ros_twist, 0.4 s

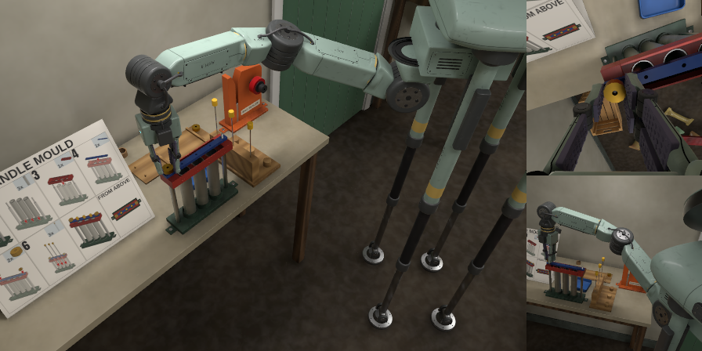R 810 298 234, 0 1 -100, -85 -53 0, 24. Base. Camera 525 1042 1003, 5 -69 -73, -100 -8 1

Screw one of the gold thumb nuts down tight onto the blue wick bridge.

twist: {linear: {x: 0.001, y: 0.000, z: 0.000}, angular: {x: -0.01, y: 0.00, z: -2.03}}
gripper: {position: 0.016}
cmd_vel: {linear: {x: 0.000, y: 0.000}, angular: {z: 0.000}}
